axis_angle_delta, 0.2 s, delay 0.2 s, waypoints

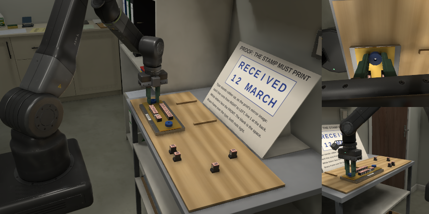R 503 236 47, 0 0 -100, 100 -5 0, 25. Base. Camera 108 -727 554, 36 81 -46, 91 -41 0

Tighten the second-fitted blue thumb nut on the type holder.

position: -0.1 0.0 0.0; rotation: 0.00 0.00 -1.00 28.5; gripper: 1.6
base: 0.0 0.0 0.0
